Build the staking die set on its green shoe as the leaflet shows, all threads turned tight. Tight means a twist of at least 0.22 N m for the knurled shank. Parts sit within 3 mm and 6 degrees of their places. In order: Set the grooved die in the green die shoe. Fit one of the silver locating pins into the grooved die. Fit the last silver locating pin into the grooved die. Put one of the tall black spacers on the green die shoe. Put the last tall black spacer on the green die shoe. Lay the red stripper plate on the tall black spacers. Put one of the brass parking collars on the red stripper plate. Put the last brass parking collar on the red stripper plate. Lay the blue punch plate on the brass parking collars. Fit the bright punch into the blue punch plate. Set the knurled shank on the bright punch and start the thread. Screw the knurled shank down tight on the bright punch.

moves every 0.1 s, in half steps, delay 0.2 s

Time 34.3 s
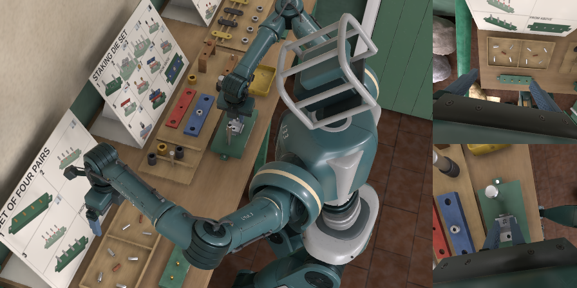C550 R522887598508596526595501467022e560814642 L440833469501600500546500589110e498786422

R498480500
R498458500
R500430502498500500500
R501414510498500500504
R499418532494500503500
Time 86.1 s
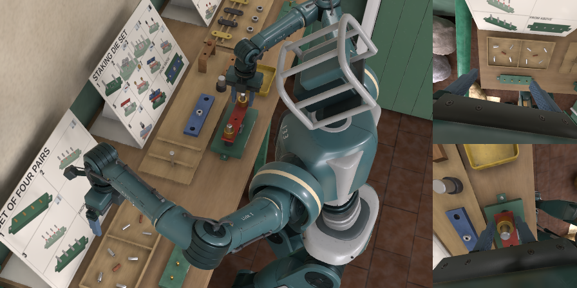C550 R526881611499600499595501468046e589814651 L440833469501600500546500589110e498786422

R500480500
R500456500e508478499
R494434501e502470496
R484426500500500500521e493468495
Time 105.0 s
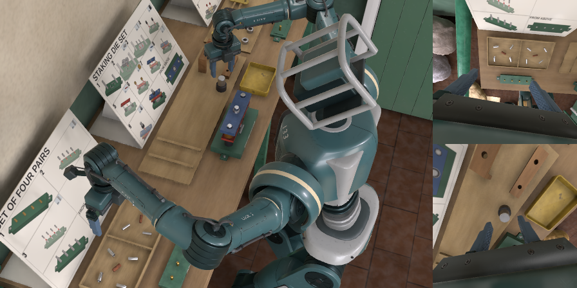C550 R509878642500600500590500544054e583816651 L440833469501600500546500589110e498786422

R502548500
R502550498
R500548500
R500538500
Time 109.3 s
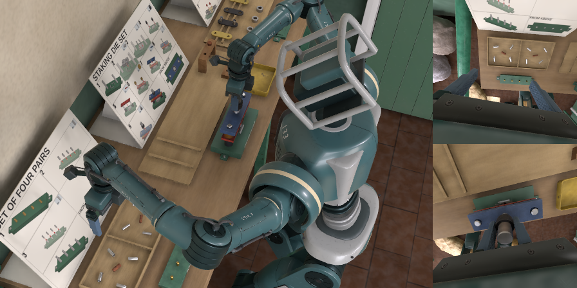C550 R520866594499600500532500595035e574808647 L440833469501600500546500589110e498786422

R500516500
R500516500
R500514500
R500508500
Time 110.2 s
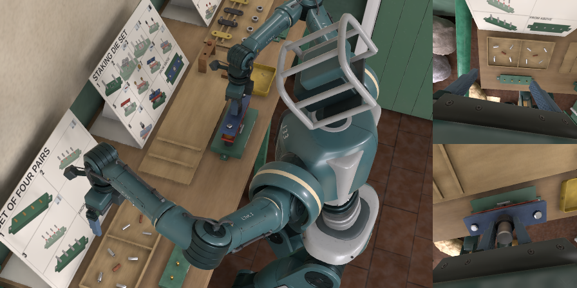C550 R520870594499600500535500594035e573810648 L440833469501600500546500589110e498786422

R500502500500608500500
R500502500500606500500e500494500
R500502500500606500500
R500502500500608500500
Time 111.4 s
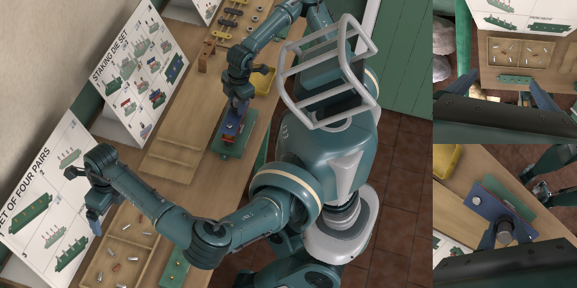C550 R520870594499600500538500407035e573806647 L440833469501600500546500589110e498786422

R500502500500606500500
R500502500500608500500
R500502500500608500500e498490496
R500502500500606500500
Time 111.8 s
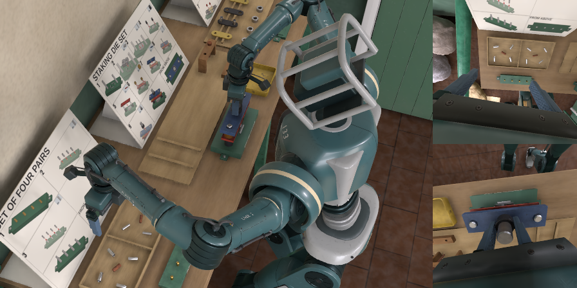C550 R520870594499600500460500408035e574804646 L440833469501600500546500589110e498786422

R500502500500608500500
R500502500500608500500e500492498
R500502500500608500500
R500502500500608500500
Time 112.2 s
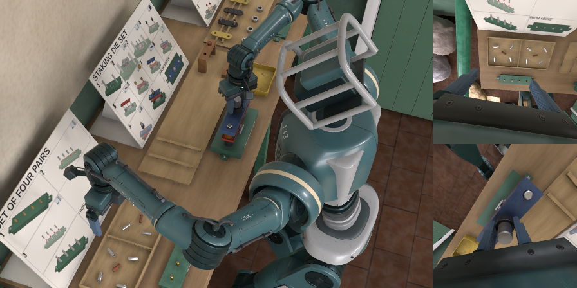C550 R520870594499600501406499465035e573802646 L440833469501600500546500589110e498786422

R500502500500600502500e500490496
R500502500500562502500
hold
R500502500500504500500
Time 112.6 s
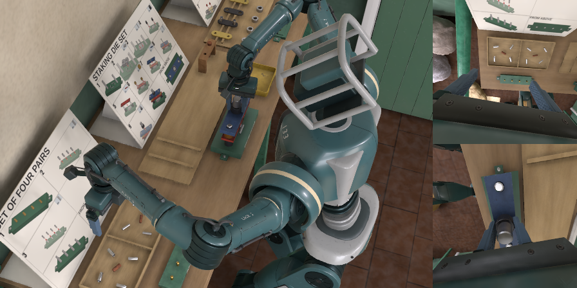C550 R520871594499600501407499538035e573800645 L440833469501600500546500589110e498786422

hold
hold
R500504500500452500510
R500504500500406500508
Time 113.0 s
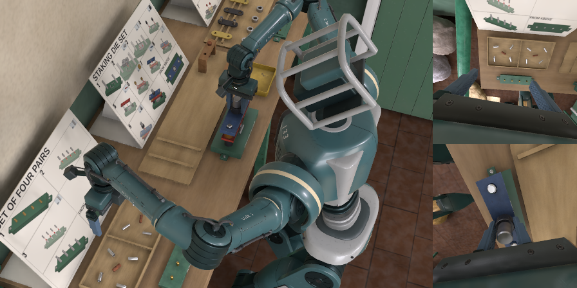C550 R520871594499600501409499542035e573800645 L440833469501600500546500589110e498786422

R500502500500388502500e502508504
R500500500500388500500
R500498500500390500500
R498500500500388500500
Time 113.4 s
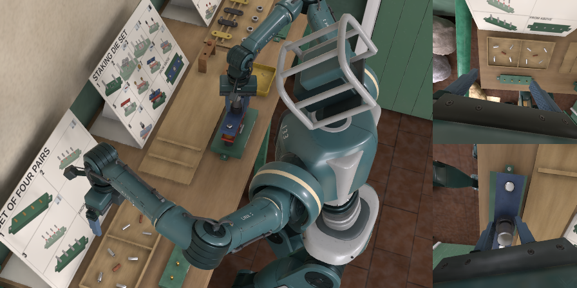C550 R520871594499600500402499478043e573802646 L440833469501600500546500589110e498786422

R500500500500388500500e500504500
R500500500500388500500
R500500500500388500500
R500500500500390500500
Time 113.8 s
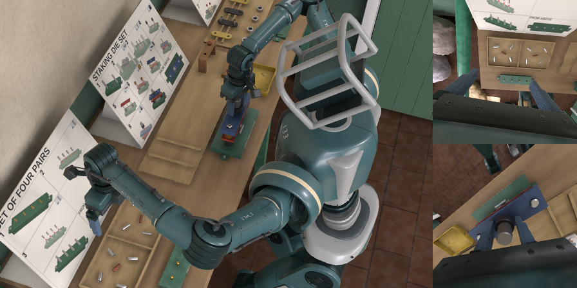C550 R520871594499600500451500413043e573804646 L440833469501600499546500589110e498786422

R500500500500390500500e500506502
R500500500500388500500
R500500500500388500500
R500500500502388500500e500506502
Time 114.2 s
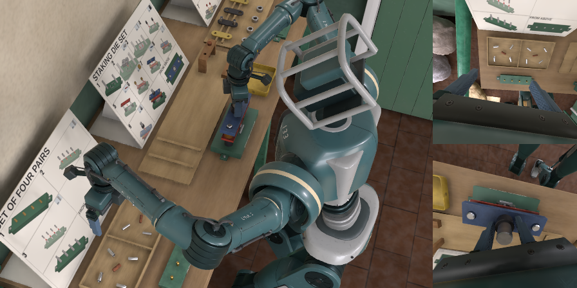C550 R520871594499600500531501405043e573806647 L440833469501600500546500589110e498786422

R500500500502388500500
R500500500500388500500
R500500500500390500500e502504502
R500500500500390500500
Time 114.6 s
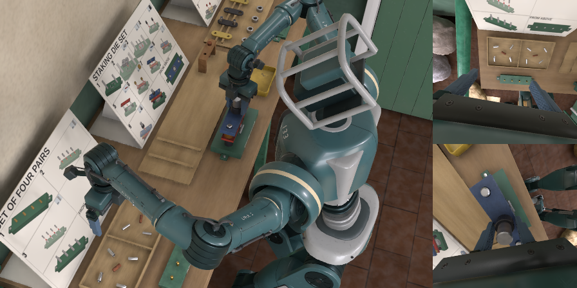C550 R520871594499600501591501460043e573808647 L440833469501600500546500589110e498786422

R500500500500388498500
R500502500500388498500e498504500
R500500500500388500500
R500500500500390500500
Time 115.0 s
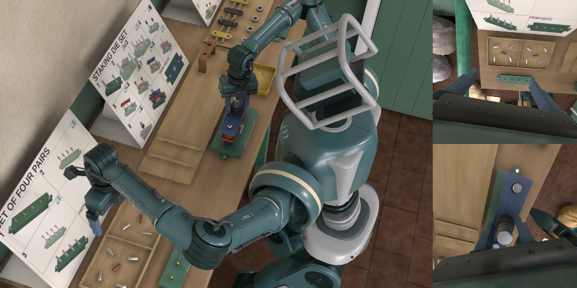C550 R520871594499600500591501540043e573809647 L440833469501600500546500589110e498786422

R500500500500388500500
R500500500502388500500e500504502
R500500500502388500500
R500500500500404500483
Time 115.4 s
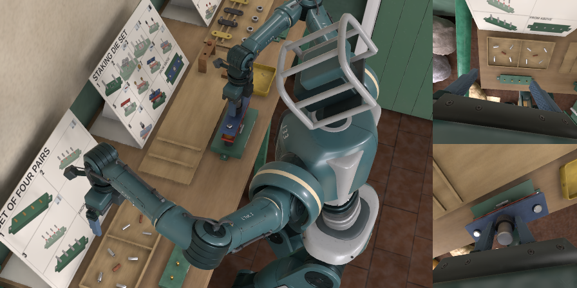C550 R520871594499600500532500595043e573810648 L440833469501600500546500589110e498786422

R500500500500482500500e500500500
R500500500500564500500
R500500500500604500500e500490498
R500500500500612500500
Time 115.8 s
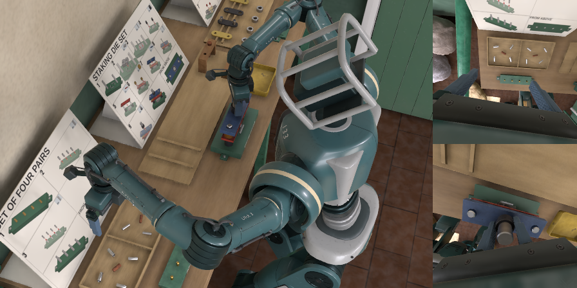C550 R520871594499600500496499600035e573811648 L440833469501600499546500589110e498786422

R500500500500610500500
R500500500500610500500e500490498
R500500500500612502500
R500500500500614502500
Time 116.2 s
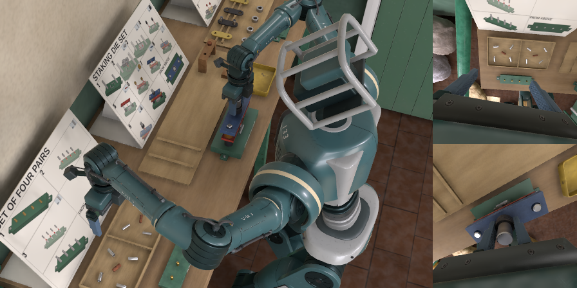C550 R520871594499600501570500571035e573809647 L440833469501600500546500589110e498786422

R500500500500612502500
R500500500500612500500e500488498
R500500500498612502500
R500500500500612502500
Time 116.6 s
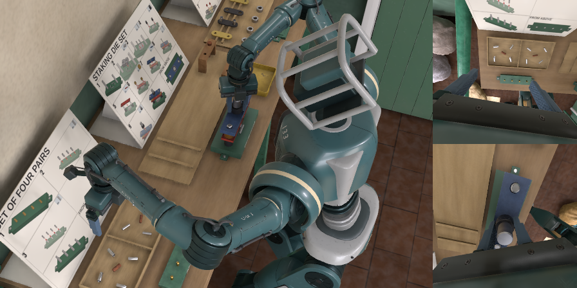C550 R520871594499600501600501495035e573807647 L440833469501600500546500589110e498786422

R500500500500610500500
R500500500500612500500e500490498
R500500500500612502500
R500500500500612502500
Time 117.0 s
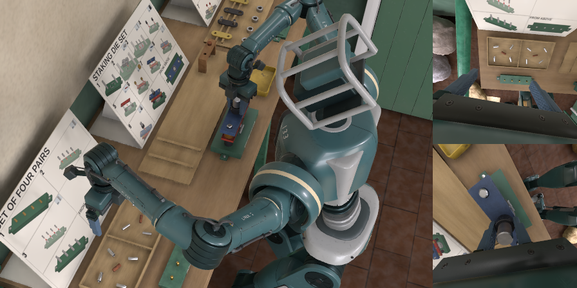C550 R520871594499600500564501423035e573806647 L440833469501600499546500589110e498786422

R500500500500610502500e500492498
R500500500500610500500
R500500500500612500500
R500500500500612500500e500488496
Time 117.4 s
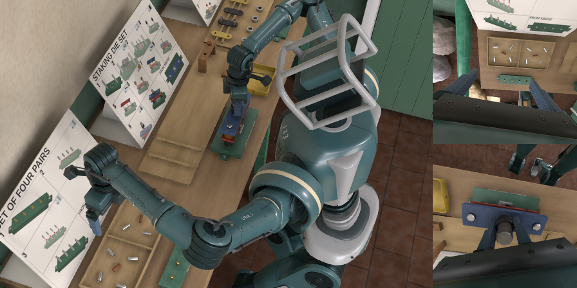C550 R520871594499600500486500401035e573805646 L440833469501600500546500589110e498786422

R500500500500612502500
R500500500500612502500
R500500500500612500500
R500500500500612500500e500484496
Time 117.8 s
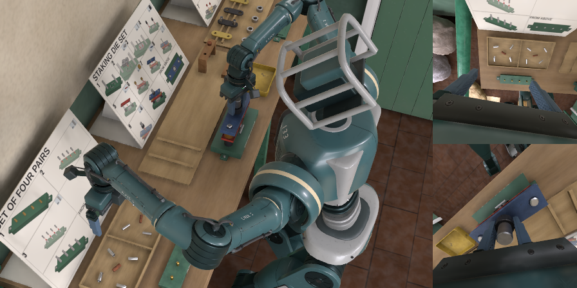C550 R520871594499600500417499444035e574803646 L440833469501600500546500589110e498786422

R500500500500610500500
R500500500500602500500
R500500500500566500500
hold
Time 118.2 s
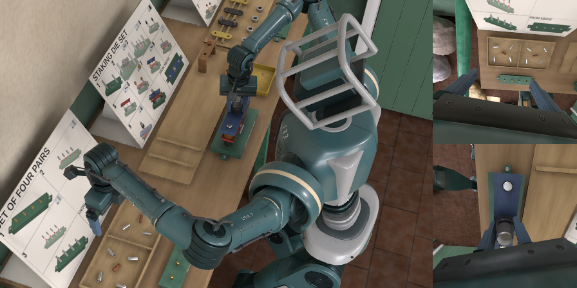C550 R520871594499600500403499523035e574801645 L440833469501600500546500589110e498786422

R500500500500504500500
hold
hold
R500500500502454500510
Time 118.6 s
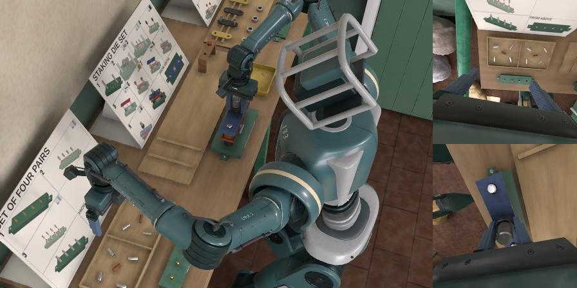C550 R520871594499600500409499542035e573800645 L440833469501600500546500589110e498786422

R500500500502408500508
R500500500500390500500e500506502
R500500500500388500500
R500500500500388500500
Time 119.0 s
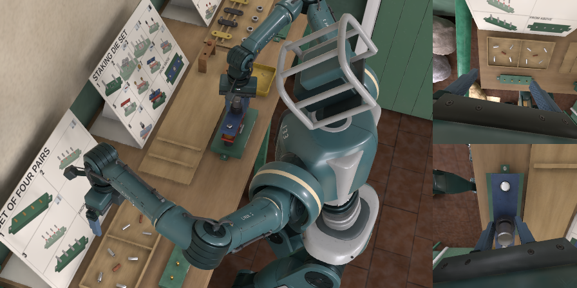C550 R520871594499600500401499489043e573802646 L440833469501600500546500589110e498786422

R500500500500390500500
R498500500500390500500e500504500
R500500500500388500500
R500500500500388500500
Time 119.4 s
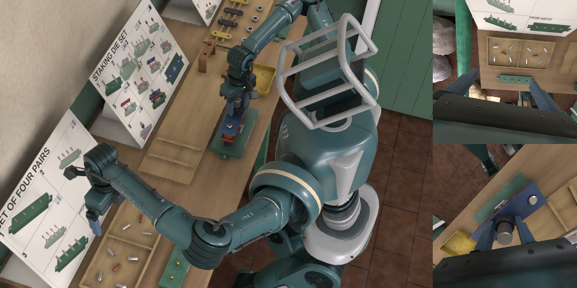C550 R520871594499600500442500419043e573804646 L440833469501600499546500589110e498786422

R500500500502388500500
R500500500500390500500e498504500
R500500500500390500500
R500500500500388500500
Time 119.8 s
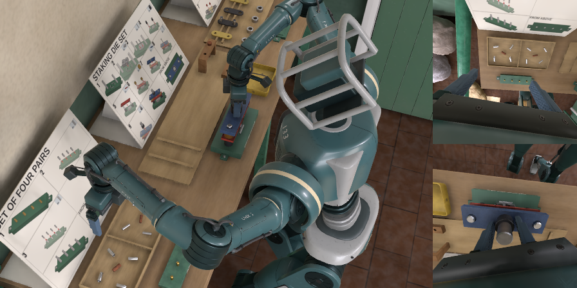C550 R520871594499600500521501402043e573805647 L440833469501600500546500589110e498786422

R500500500500388500500
R500500500500388500500e500502500
R500500500502388500500
R500500500502388500500
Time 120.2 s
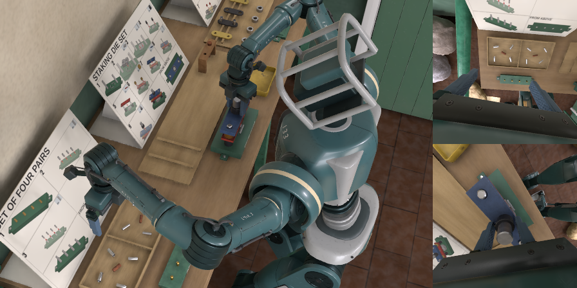C550 R520871594499600500586501450043e573807647 L440833469501600499546500589110e498786422

R500500500500388498500
R500500500500390498500e500506502
R500500500500390500500
R500500500500388500500
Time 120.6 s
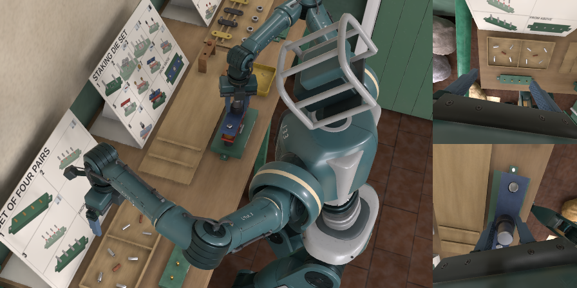C550 R520871594499600501595501530043e573809647 L440833469501600500546500589110e498786422

R500500500500388500500e500504500
R500500500500388500500
R500500500500390500500
R500500500502388500500e498504500
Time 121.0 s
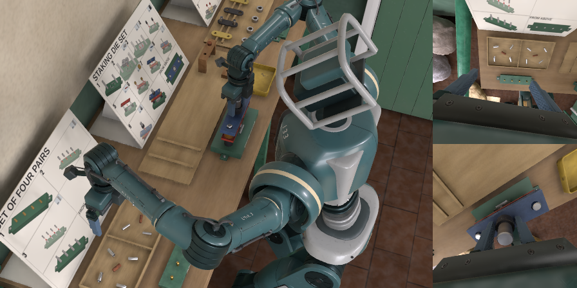C550 R520871594499600500542500591043e573810648 L440833469501600500546500589110e498786422

R500500500502404500483
R500500500500480500500
R500500500500564500500e500492498
R500500500500604500500
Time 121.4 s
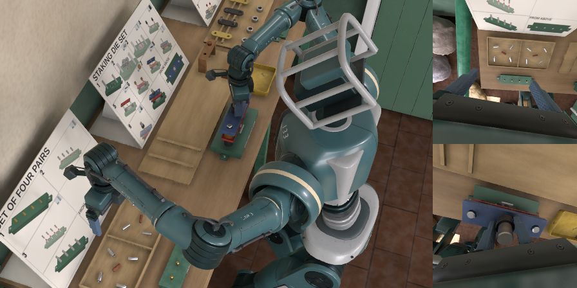C550 R520871594499600501488499599036e573811648 L440833469501600500546500589110e498786422

R500500500500612500500
R500500500498612500500
R500500500498612500500e500494498
R500500500500612500500
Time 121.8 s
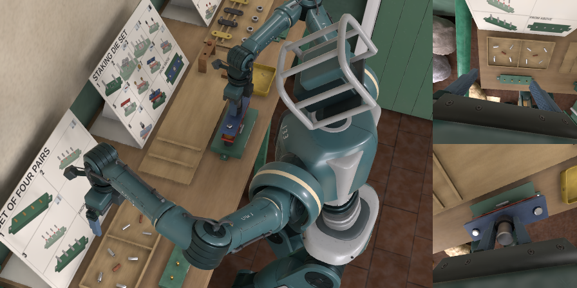C550 R520871594499600501562500578035e573810647 L440833469501600500546500589110e498786422

R500500500500612502500
R500500500500612502500e500492498
R500500500500612500500
R500500500498612502500
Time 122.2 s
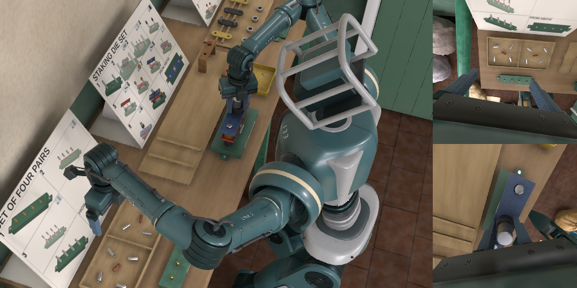C550 R520871594499600501600501506035e573808647 L440833469501600500546500589110e498786422

R500500500500612502500e502490498
R500500500500610500500
R500500500500610500500
R500500500500612502500e500488496
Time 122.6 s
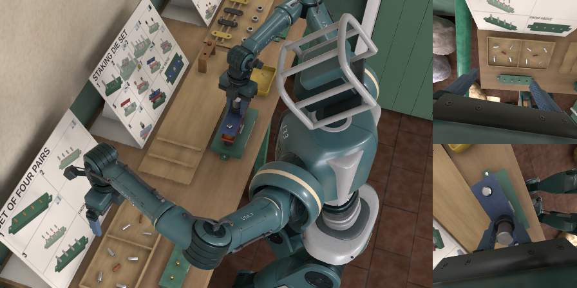C550 R520871594499600500571501430035e573807647 L440833469501600500546500589110e498786422

R500500500500612502500
R500500500500612502500
R500500500500612500500
R500500500500612500500e498490496
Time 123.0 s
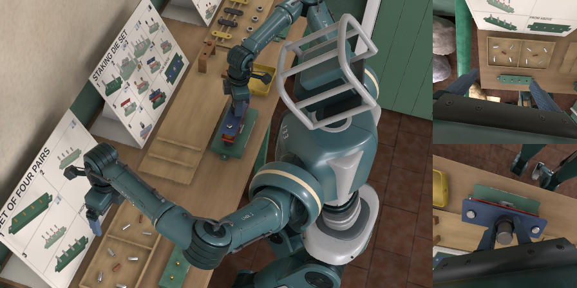C550 R520871594499600500496500400035e574805647 L440833469501600500546500589110e498786422

R500500500500612500500
R500500500500610500500
R500500500500612500500
R500500500500612500500e500490498
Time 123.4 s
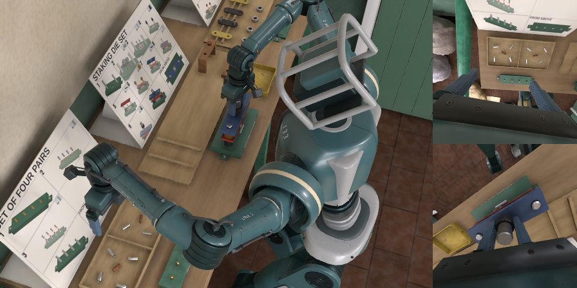C550 R520872594499600500424499436035e573804646 L440833469501600500546500589110e498786422

R500500500500612500500
R500500500500612500500e500486496
R500500500500604502500
R500500500500566502500
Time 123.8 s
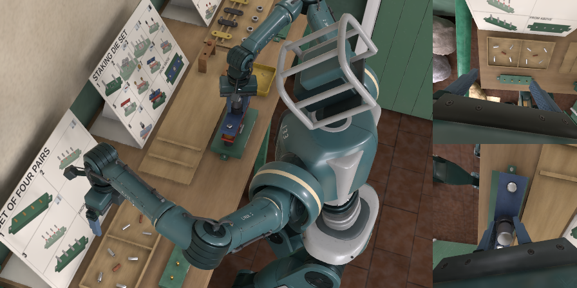C550 R520872594499600501401499514035e573801645 L440833469501600500546500589110e498786422

hold
hold
R500500500500500500500
hold
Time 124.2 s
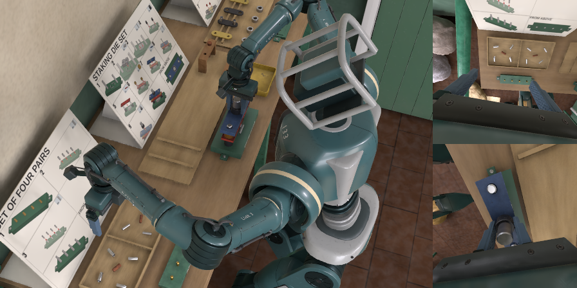C550 R520872594499600501409499542035e573801645 L440833469501600500546500589110e498786422

R500500500500492500510
R500500500500454500508
R500500500500412500500
R500500500500392500500e502506504
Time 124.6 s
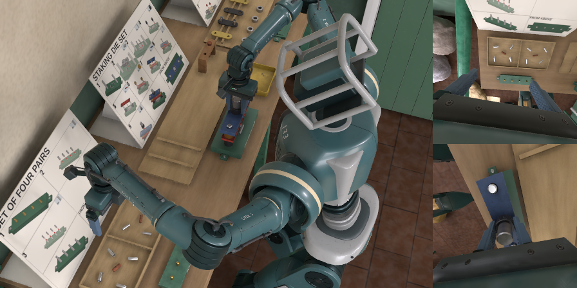C550 R520872594499600500404499528043e573801645 L440833469501600500546500589110e498786422

R500500500500388500500
R500500500500390500500
R500500500500388500500e502508504
R500500500500388500500
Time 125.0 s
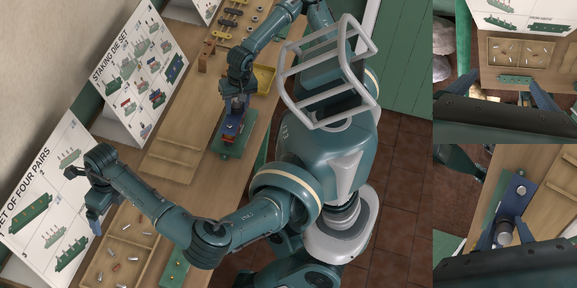C550 R520872594499600500414500450043e573803646 L440833469501600500546500589110e498786422

R500500500500390500500
R500500500500388500500e502504502
R498500500500388500500
R500500500500388500500
